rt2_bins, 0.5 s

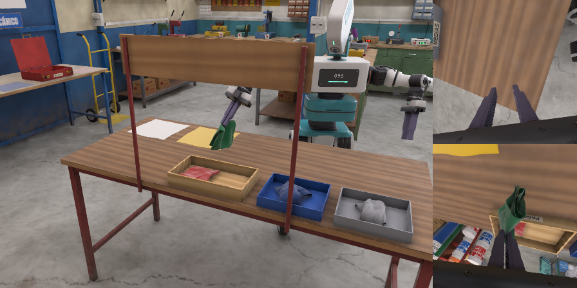R 491 -585 1000, 44 -47 -77, 52 83 -22, 4. L 467 256 941, 32 -12 -94, -95 -2 -32, 37. Base. Camera 1979 -513 1523, -92 -7 -39, -7 100 0

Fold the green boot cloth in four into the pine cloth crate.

0 167 105 129 119 133 144 242 128 128 128 128 128 128 182 128 128 128
